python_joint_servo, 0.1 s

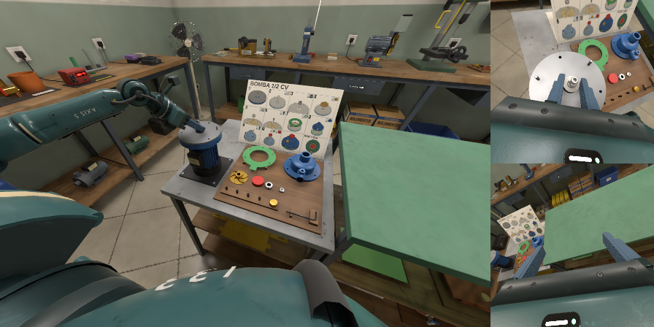R joints 104 121 -37 112 -63 92 10, 214 -502 483, 86 4 -50, -4 -99 -14, 110. L joints 72 80 -67 103 -84 52 -10, 532 361 205, 60 -36 -71, -51 -86 1, 28. Torso joints 323. Base. Head 20 42. Camera 107 29 497, 69 26 -68, 35 -94 0
right.servo_j([1.816, 2.109, -0.642, 1.946, -1.104, 1.613, 0.173])
right.gripper.move(0.110)
left.servo_j([1.248, 1.391, -1.161, 1.793, -1.473, 0.902, -0.180])
left.gripper.move(0.028)
torso.move(0.323)
base.move(0.000, 0.000, 0.000)
head.move(0.355, 0.741)

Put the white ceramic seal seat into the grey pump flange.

left.servo_j([1.240, 1.392, -1.168, 1.794, -1.475, 0.888, -0.183])
left.gripper.move(0.000)
head.move(0.353, 0.741)
